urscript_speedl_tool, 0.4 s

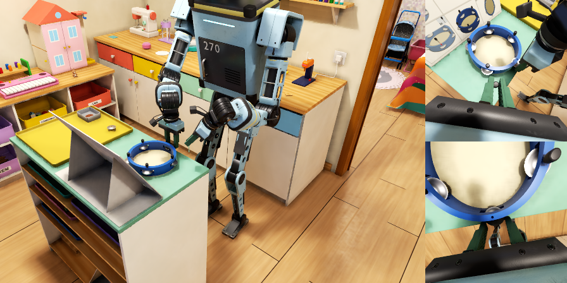R -157 795 1218, 0 100 -1, -78 0 62, 39. L -75 710 1105, -63 76 15, 24 1 97, 11. Base. Camera 1608, 1 54 84, 100 -3 0

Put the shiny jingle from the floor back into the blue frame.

speedl(in_tool([0.018, 0.001, 0.005, 0.00, 0.00, 0.00]), a=5) # right
rq_move(171) # right
speedl(in_tool([0.000, 0.000, 0.000, 0.00, 0.00, 0.00]), a=5) # left
rq_move(255) # left
set_base([0.000, 0.000, 0.000])
